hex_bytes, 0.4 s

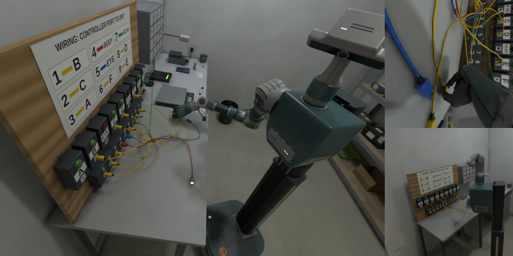R -6 766 1000, -56 67 50, -67 0 -74, 2, tips 15 33 124, 16 57 125, 7 43 71, -10 40 62, -21 40 57. Base. Camera 1562, 10 65 76, 99 -15 0

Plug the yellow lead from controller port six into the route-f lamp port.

64584D6B779F8107A3FFF8008008008008008008008017DD8017FF7DF80680D7DE800800800
